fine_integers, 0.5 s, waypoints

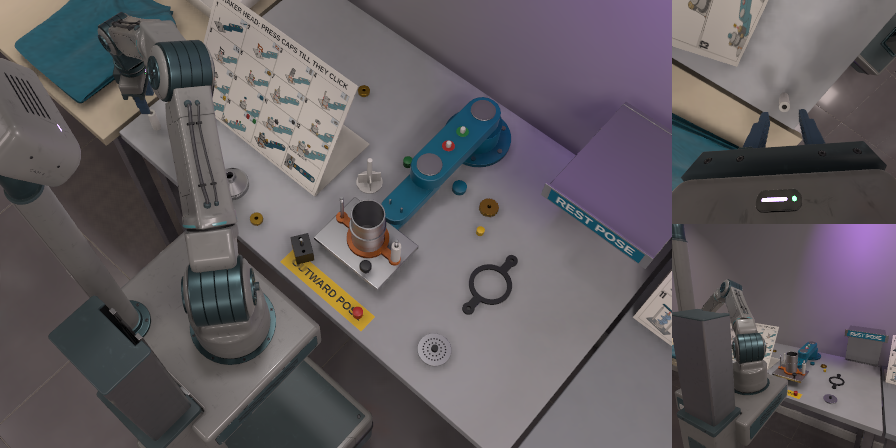R 308 558 108, 0 -1 -100, -77 -64 1, 42. Base. Camera -160 -522 1555, 32 33 -89, 68 -73 -3
30817,55787,10783,28379,-13264,25,4187,0,0,0

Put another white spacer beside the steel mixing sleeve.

30751,55690,5211,28429,-13282,144,4187,-20,-2,-2
